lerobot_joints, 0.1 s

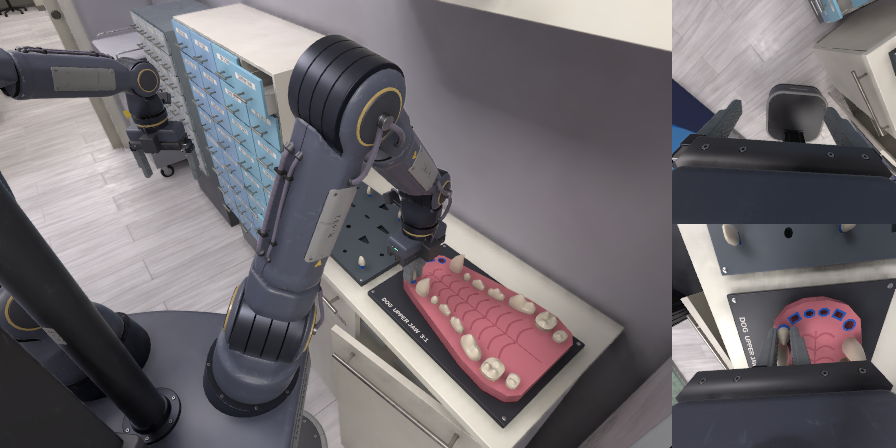R joints -1 9 -43 119 -14 42 -74, 288 -428 837, 0 0 -100, 67 -74 0, 15. L joints -22 24 -5 93 -18 70 25, 456 134 955, 0 0 -100, 0 -100 0, 110. Torso joints 427. Base. Camera -257 -352 1454, 74 11 -66, 11 -99 -4
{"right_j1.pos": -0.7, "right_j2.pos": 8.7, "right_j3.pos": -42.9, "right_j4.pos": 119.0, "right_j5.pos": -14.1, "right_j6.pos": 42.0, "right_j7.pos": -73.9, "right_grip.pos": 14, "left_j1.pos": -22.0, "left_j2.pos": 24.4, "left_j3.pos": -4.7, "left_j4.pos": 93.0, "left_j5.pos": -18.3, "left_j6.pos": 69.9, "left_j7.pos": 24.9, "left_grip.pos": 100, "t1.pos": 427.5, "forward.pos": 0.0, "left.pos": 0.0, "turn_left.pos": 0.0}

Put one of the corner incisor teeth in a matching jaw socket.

{"right_j1.pos": 0.2, "right_j2.pos": 9.8, "right_j3.pos": -42.7, "right_j4.pos": 119.4, "right_j5.pos": -13.0, "right_j6.pos": 40.5, "right_j7.pos": -74.9, "right_grip.pos": 0, "left_j1.pos": -22.0, "left_j2.pos": 24.4, "left_j3.pos": -4.7, "left_j4.pos": 93.0, "left_j5.pos": -18.2, "left_j6.pos": 69.9, "left_j7.pos": 24.9, "left_grip.pos": 100, "t1.pos": 427.4, "forward.pos": 0.0, "left.pos": 0.1, "turn_left.pos": 0.0}
